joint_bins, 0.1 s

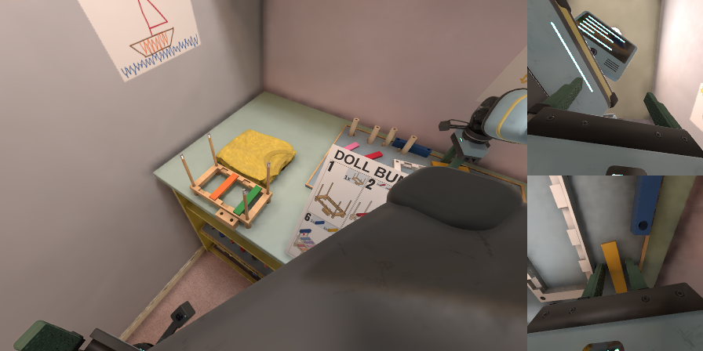R joints 89 81 -106 33 -57 66 -98, 272 -827 22, 0 -1 -100, 69 -73 1, 37. L joints 1 6 -28 126 164 -72 26, 225 92 306, 0 -20 98, 77 63 13, 110. Torso joints 441. Base. Head -30 50. Camera 161 -39 549, 56 -32 -76, -50 -87 0

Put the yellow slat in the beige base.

128 128 128 127 128 128 128 86 128 128 128 128 128 128 128 255 128 128 128 128 128 128
